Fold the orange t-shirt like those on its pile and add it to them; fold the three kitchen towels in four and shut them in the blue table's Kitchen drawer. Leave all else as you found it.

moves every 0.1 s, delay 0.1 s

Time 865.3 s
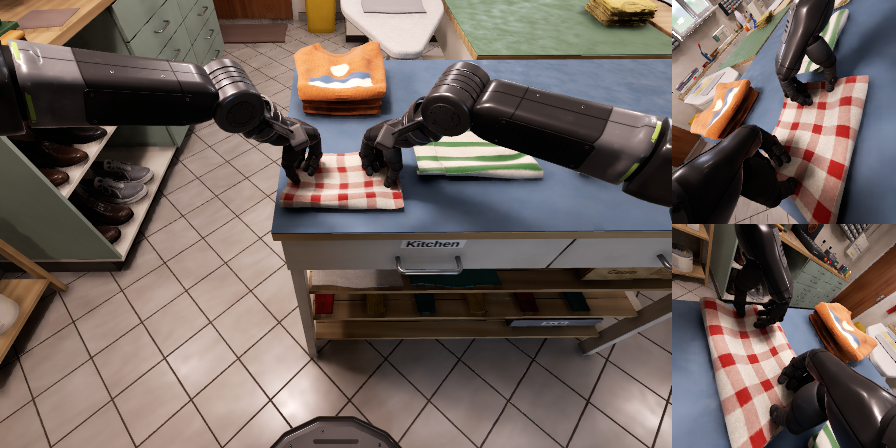C552 R520608363502600497440503580029t515524624i522569625m503569625r488570622l472571609e597555298 L483608363498600497437497423022t515471624i521435625m504433625r487439622l472438609e411530300 E500546

R500500494 L499501494
R500500486i500500501 L499501486500499500500
R500500479500499500500 L499501478
R500500476 L500501474e489500495
R500500476i499499500m501500500 L500501474e487504495
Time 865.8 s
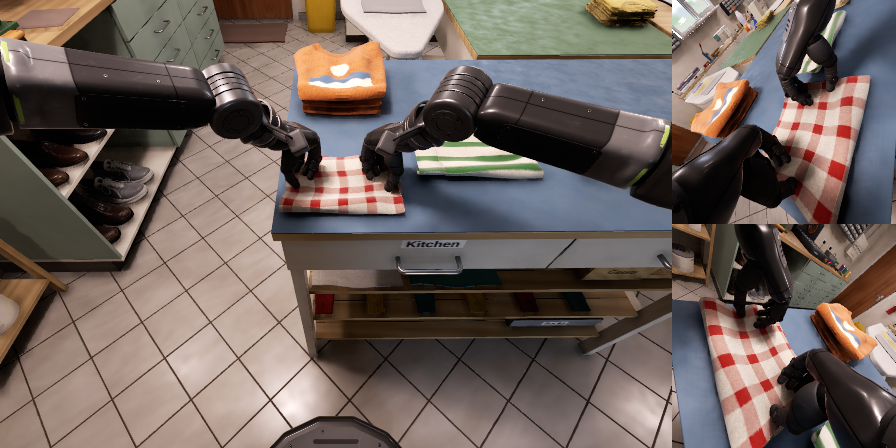C552 R520608357502600498439503580030t515524624i522570626m504570626r488570622l472571609e600555296 L483608358498600498438497422021t515471624i521435625m504433625r487439622l472438609e408528298 E500546

R500501477 L500501475500499500500e489502495
R500501477499499500500 L500500476e492495494
R500501477 L500501475499499500500
R500500476500498500500e508498494 L500501475499499500500
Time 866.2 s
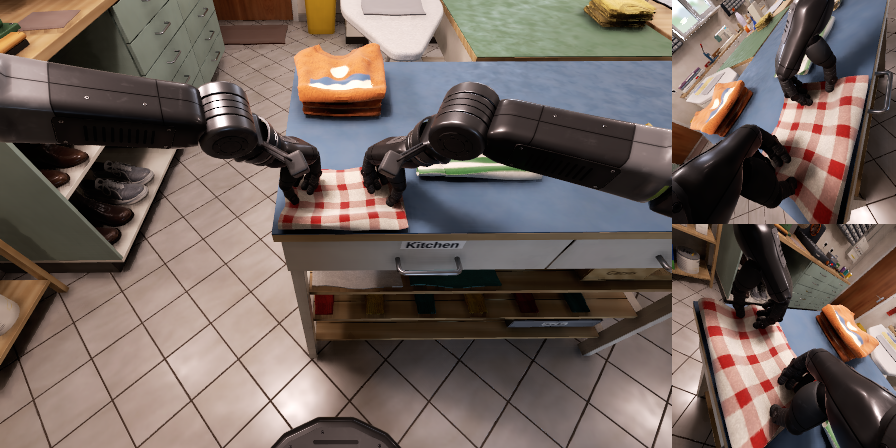C552 R520608349502600498439503579030t515524624i521569626m504570625r488570622l472571609e604555293 L483608350498600498438497421021t515471624i521435625m504433625r487440622l472438609e405528296 E500546

R500500476 L500500475
R500500481 L499500480
R500501489i500500499 L499501488
hold
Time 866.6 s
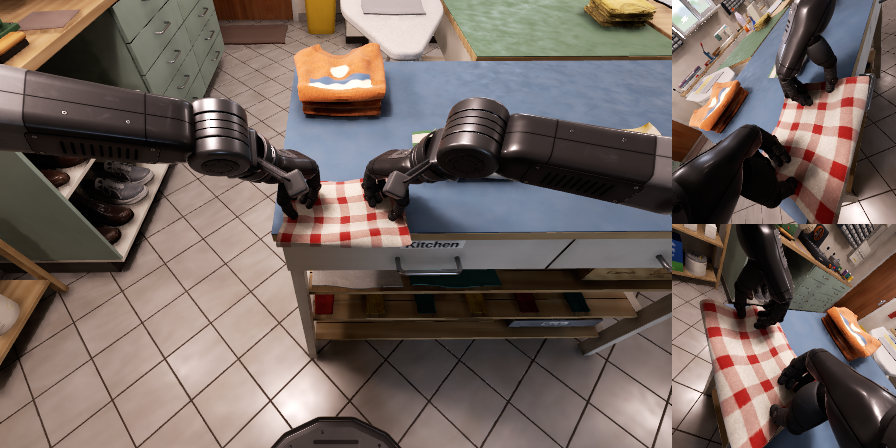C552 R520608342502600498438502578030t515524624i521569626m504570625r488570622l472571609e606555291 L483608342498600497439497421021t515471624i521435625m504433625r487440622l472438609e402527295 E500546

Rm500499500
R500500499i501500500
hold
Rm499500500
hold
R500499499t500499500l500501500 L500499499
R500492499 L500493499501500500500t500502500i500499500r500498500l500498500
